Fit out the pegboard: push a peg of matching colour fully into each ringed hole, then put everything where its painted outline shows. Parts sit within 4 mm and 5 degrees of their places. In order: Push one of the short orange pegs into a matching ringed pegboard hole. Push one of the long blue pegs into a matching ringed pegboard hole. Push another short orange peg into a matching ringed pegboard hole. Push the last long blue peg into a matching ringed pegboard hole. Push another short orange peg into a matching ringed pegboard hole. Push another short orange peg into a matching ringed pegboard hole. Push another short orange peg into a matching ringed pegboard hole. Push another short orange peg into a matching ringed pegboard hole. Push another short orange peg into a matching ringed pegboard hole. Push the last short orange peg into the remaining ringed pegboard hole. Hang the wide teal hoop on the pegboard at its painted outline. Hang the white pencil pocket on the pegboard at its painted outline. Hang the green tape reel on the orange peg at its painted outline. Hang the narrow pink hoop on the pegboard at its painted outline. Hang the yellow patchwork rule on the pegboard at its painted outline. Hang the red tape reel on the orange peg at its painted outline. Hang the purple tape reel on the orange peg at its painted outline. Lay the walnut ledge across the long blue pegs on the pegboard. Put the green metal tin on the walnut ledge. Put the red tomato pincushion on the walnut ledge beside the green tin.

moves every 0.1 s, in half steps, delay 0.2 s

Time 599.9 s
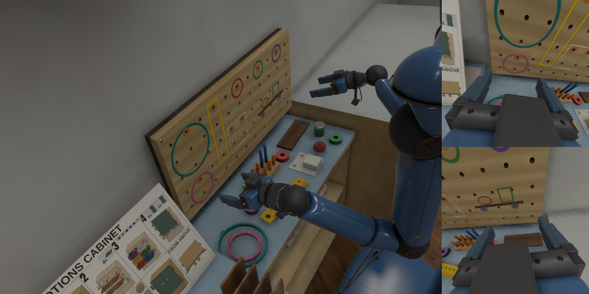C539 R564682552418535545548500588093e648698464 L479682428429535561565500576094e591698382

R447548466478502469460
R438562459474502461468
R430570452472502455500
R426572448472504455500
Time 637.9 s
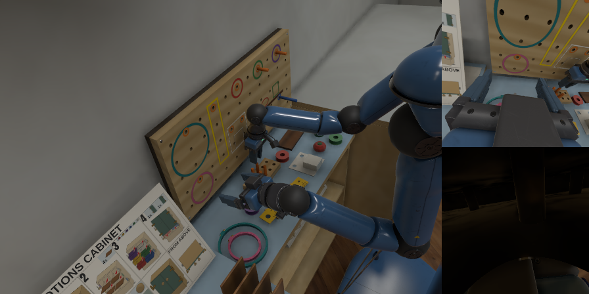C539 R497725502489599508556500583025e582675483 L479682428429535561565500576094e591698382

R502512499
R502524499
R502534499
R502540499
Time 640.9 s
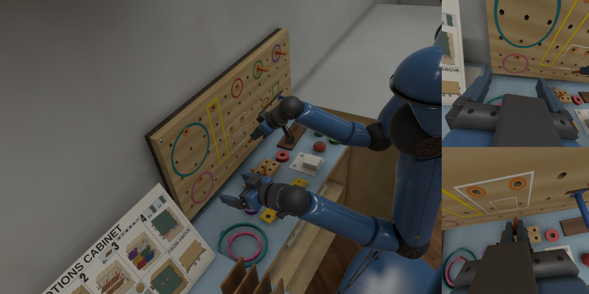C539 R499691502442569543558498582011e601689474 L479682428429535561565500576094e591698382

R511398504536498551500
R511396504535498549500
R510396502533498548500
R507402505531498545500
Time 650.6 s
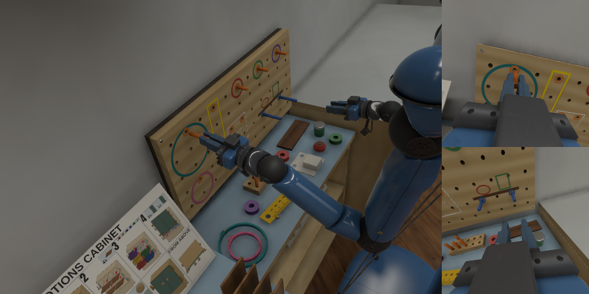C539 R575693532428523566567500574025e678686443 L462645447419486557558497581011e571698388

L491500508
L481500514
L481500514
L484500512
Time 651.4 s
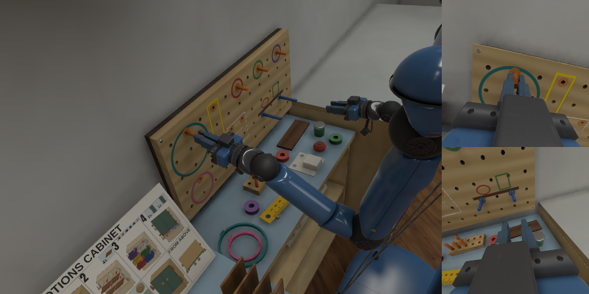C539 R575693532428523566567500574025e678686443 L458645450419486557558497581011e567697390

hold
hold
L488500510
L479500516
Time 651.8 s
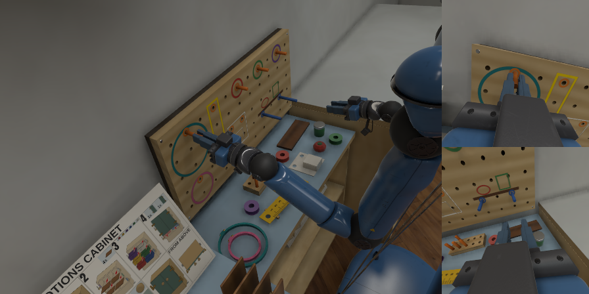C539 R575693532428523566567500574025e678686443 L457645450419486557558497581011e566697390

L475500519
L473500521
L476500518
L481500514
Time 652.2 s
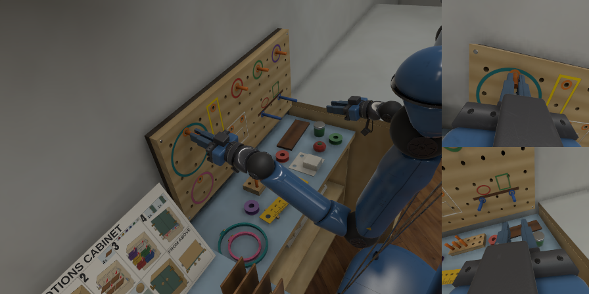C539 R575693532428523566567500574025e678686443 L454645453419486557558497581011e562696392

L482500513
hold
hold
L490500506500500500514
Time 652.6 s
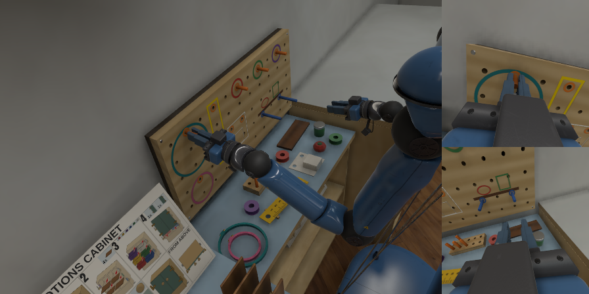C539 R576693532428523566567500574025e678686443 L453645453419486557558497581011e562696393

L497502503
L498502501
L501500502
L515498490
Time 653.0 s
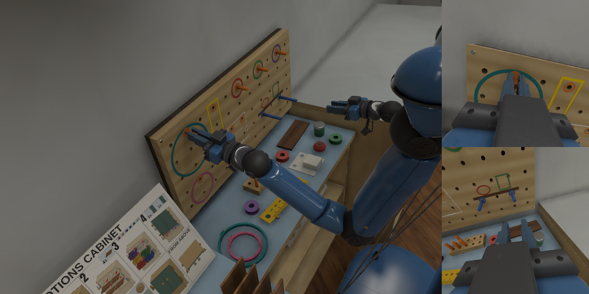C539 R575693532428523566567500574025e678686443 L453645453419486557558497581011e562696392

L530498479
L540502473499500498500
L547510475496500495500
L550532494491500487500
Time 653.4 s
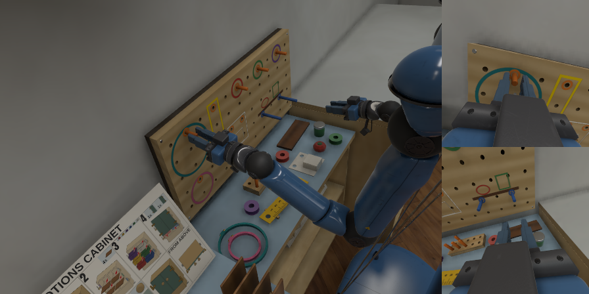C539 R575693532428523566567500574025e678686443 L457645451419486557558497581025e567697390

L547556515483500475500
L543578534476500466500
L538590547470498460500
L530594553469498458500
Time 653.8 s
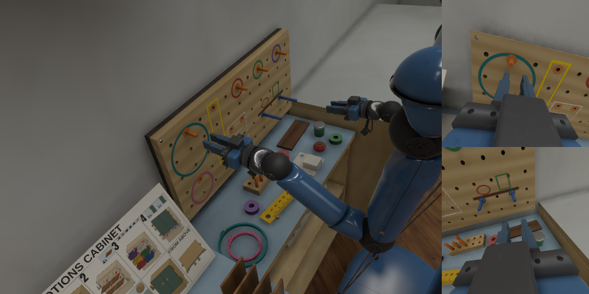C539 R575693532428523566567500574025e678686443 L468655451418503558557497582025e574698388

L526594557470500457500
L523592560469500455500
L523590560469500455500
L523588560468500454500
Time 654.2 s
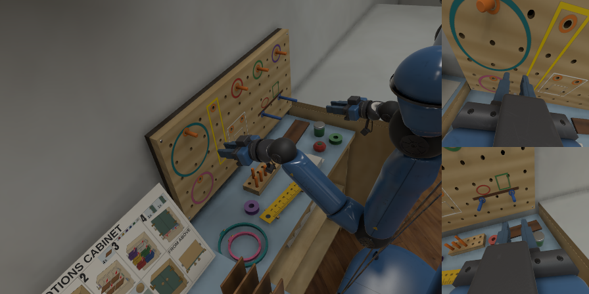C539 R575693532428523566567500574025e678686443 L474676463425542551556498583025e569697394

L523586560468502454500
L526586560469502455500
L530584559470502457500
L535582559470502457500
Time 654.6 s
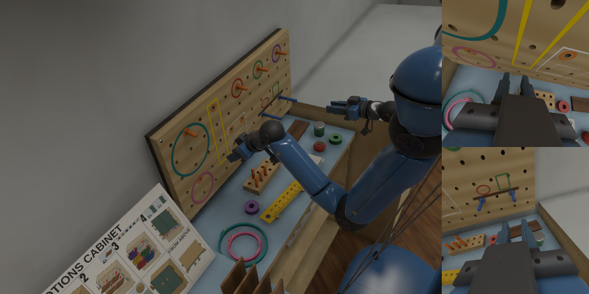C539 R575693532428523566567500574025e678686443 L479694475443572539555499583025e560694405

L540580558470502457500
L540574550474502461500
L538566541478502469500
L528550526484502479500
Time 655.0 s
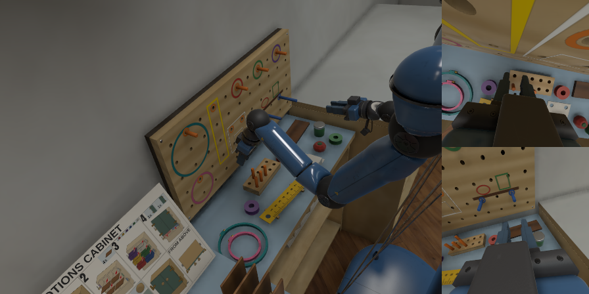C539 R575693532428523566568500574025e678686443 L487714490475595517556500583025e550683423

L517534514492500488500
L510518505
hold
hold
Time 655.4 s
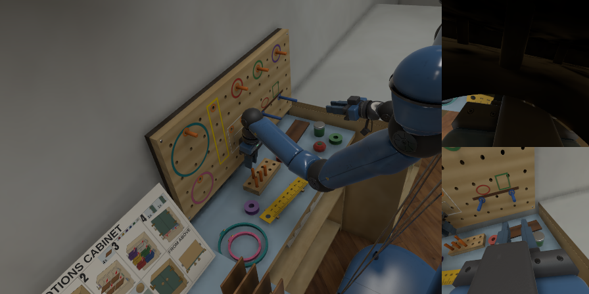C539 R575693532428524566567500574025e678686443 L493725495489599507556500583025e548679428

hold
hold
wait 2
L497498500
hold
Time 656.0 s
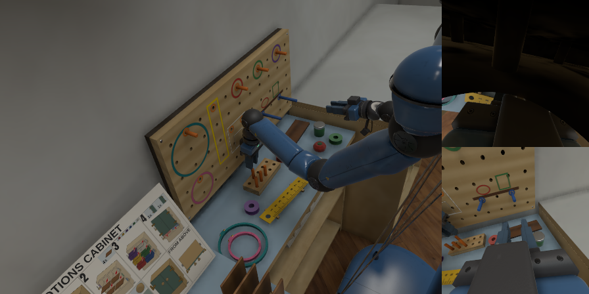C539 R575693532428523566567500574025e678686443 L493725495488599508556500583025e548680428

hold
hold
L503512497
L503524497
L502536499
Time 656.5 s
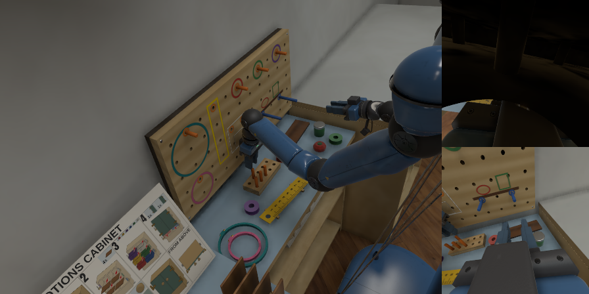C539 R575693532428523566567500574025e678686443 L492725495488599508556500583025e548679428

L500542500
L500536500
L500524500
L502512499
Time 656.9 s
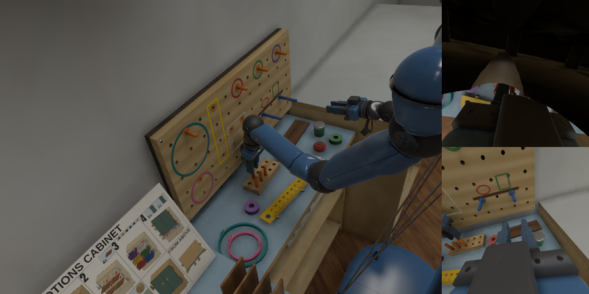C539 R575693532428523566567500574025e678686443 L493732495488599508556500583025e548680427

hold
hold
L500498500500500500475
hold
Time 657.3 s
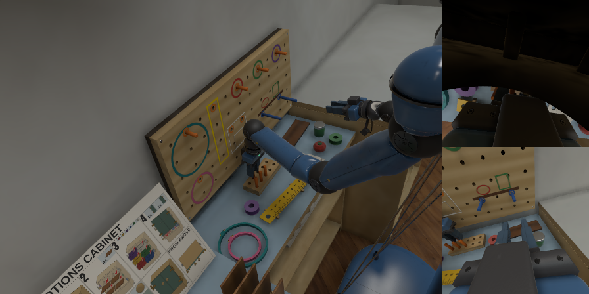C539 R575693532428523566567500574025e678686443 L493736495488599508556500583025e549681427

hold
hold
hold
hold
hold
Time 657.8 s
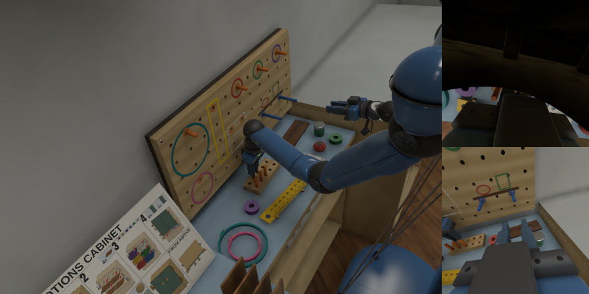C539 R575693532428523566567500574025e678686443 L493735495488599508556500583011e549681427

hold
L500482500
L500464500
L499452498500504500500
L498448494501508504500
L491452481503516516500
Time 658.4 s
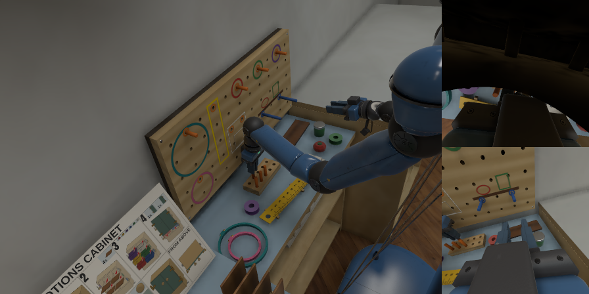C539 R575693532428523566567500574025e678686443 L493732495488599508556500583011e548681427

L485460465507528526500
L477468452512538535500
L470472444514542541500
L466476442517542544500
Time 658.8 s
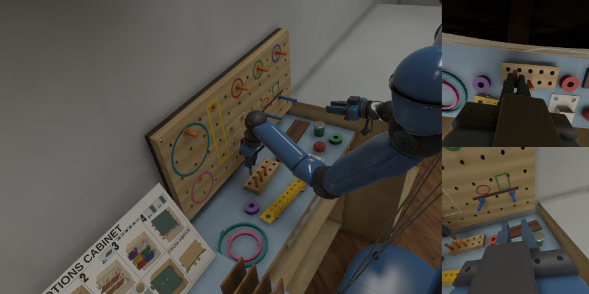C539 R575693532428524565567500574025e678686443 L491721491479597513567504574011e551684422

L463476442519540547500
L460476442523538548500
L460474442526534549500
L460470439529530549500
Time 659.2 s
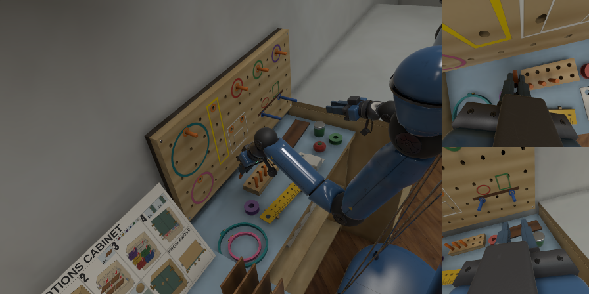C539 R575693532428523565567500574025e678686443 L483714476454580539584524549011e565696399

L460468439531526548500
L461468443531518548500
L463468445528512547500
L467472449525506544500
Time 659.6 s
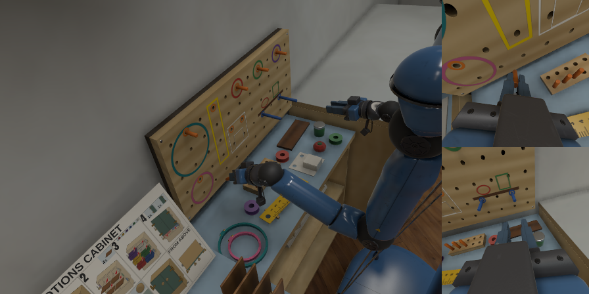C539 R575693532428523565567500574025e678686443 L475709465443553563582543538011e574698388

L472474455523500541500
L474476461521496540500
L478480466519490537500
L482482473513486534500
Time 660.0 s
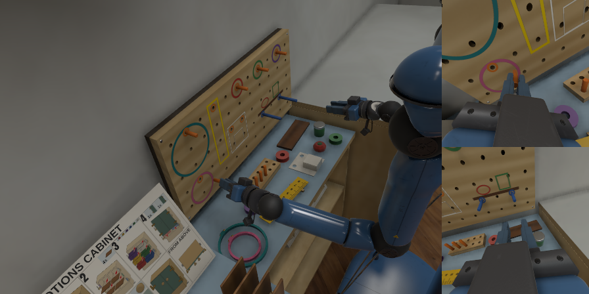C539 R575693532428523566567500574025e678686443 L467701452433514573564562546011e582699384

L485486486509488526500
L488492495506490516500
L493496498502492509500
hold
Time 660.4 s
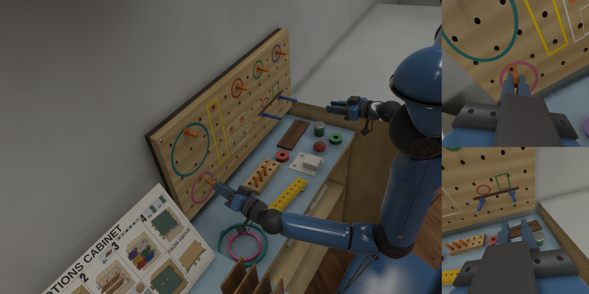C539 R575693532428523566567500574025e678686443 L463699447427494568546568556011e582699383

hold
hold
hold
L490500506
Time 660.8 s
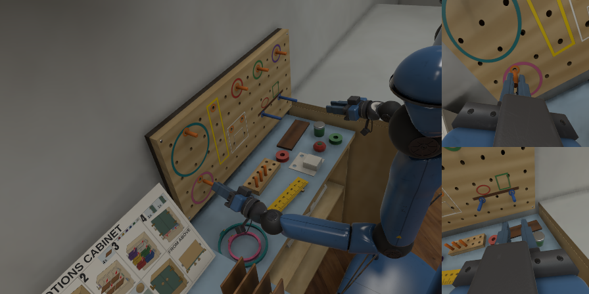C539 R575693532428523566567500574025e678686443 L462698447425490565542570559011e582699383

L479500516
L476500518
L473500518
L469500522
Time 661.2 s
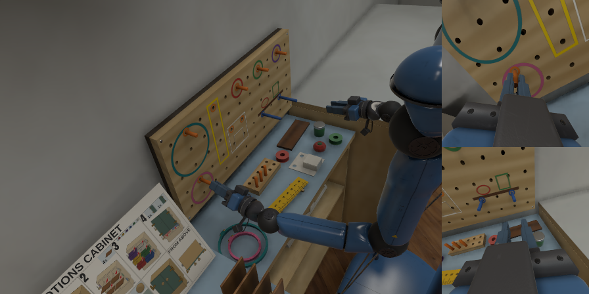C539 R575693532428523566567500574025e678686443 L459698449425490565542569559011e580699384

L464500526499500498500
L466500524
L470500521
L481500514
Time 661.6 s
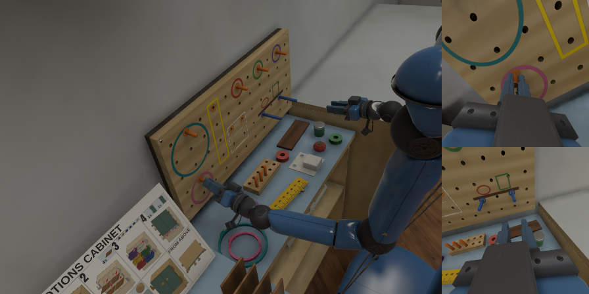C539 R575693532428523566567500574025e678686443 L454698453425491565542569558011e573698387

hold
hold
hold
L491500508500500500514
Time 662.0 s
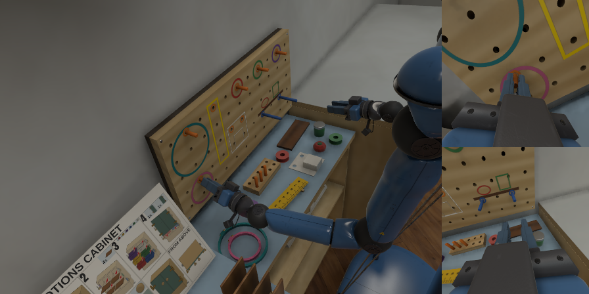C539 R576693532428523566567500574025e679686443 L453698454425491565542569558011e571698388

L497498503
hold
L501500502
L518500487
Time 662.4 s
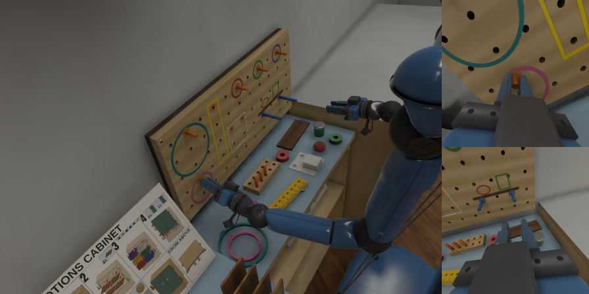C539 R575693532428523566568500574025e678686443 L452698454425490565542569558024e571698388

L533500477
L545500469499502498500
L555504468498506494500
L555516481491512484500
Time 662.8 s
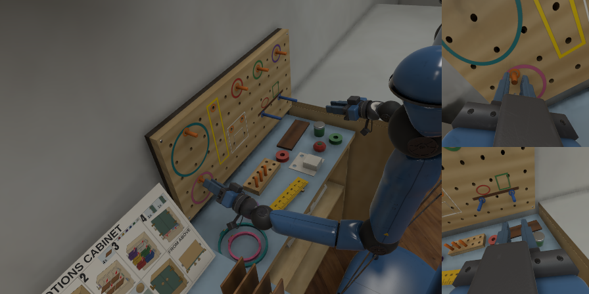C539 R575693532428523566567500574025e678686443 L458698450425491566543569558025e578699385

L552528492485518473500
L545538506480518465500
L537544515476512460500
L531546523473506457500
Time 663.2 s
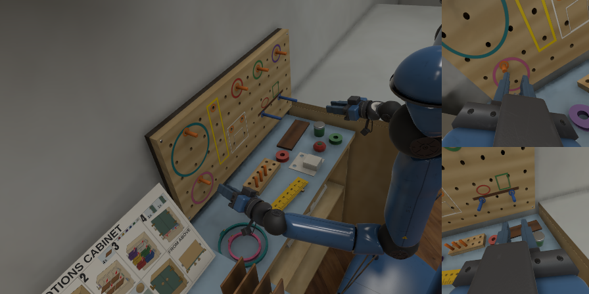C539 R575693532428523566567500574025e678686443 L470704448434512574562565545025e586699382

L526546530471496454500
L524544534467490452500
L524540540464482452500
L522536544462474451500
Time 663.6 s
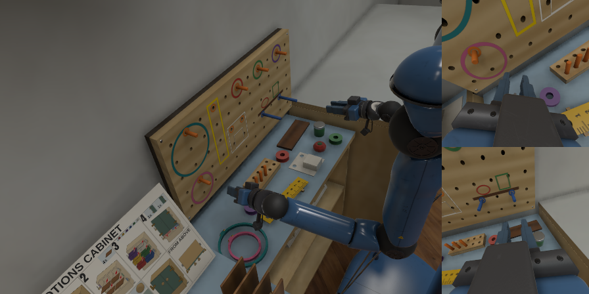C539 R575693532428523566567500574025e678686443 L477714454444550566581548532025e582699384

L522530544464468452500
L525524544465464454500
L529518546469460452500
L531512548473456454500
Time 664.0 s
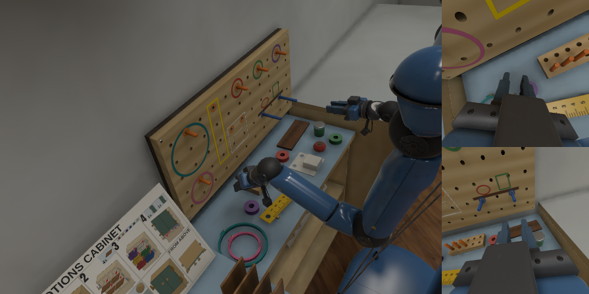C539 R575693532428523566567500574025e678686443 L481721463454579540587530540025e571698391

L533508548476454454500
L538504547479454455500
L538500544484456461500
L535500541490460467500
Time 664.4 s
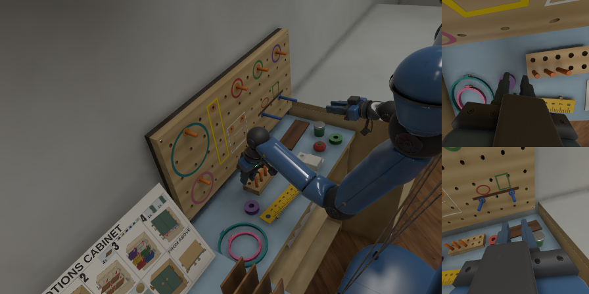C539 R575693532428523566568500574025e678686443 L488723474477597511576511564025e556691410

L525506529495472476500
L516510515498484486500
L508508506499492493500
hold
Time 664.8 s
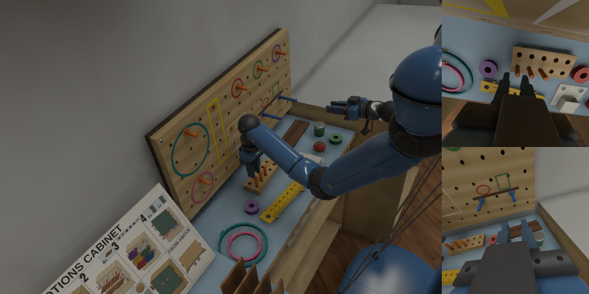C539 R575693532428524566567500574025e678686443 L495725482499600500557501582025e547682423

hold
L500510500
L500524500
L500536500
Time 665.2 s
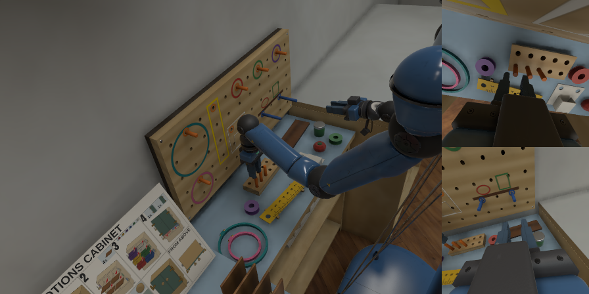C539 R575693532428523566567500574025e678686443 L496726482500600499557500582025e547682423

L500542500
L500536500
L502524499
L502512499
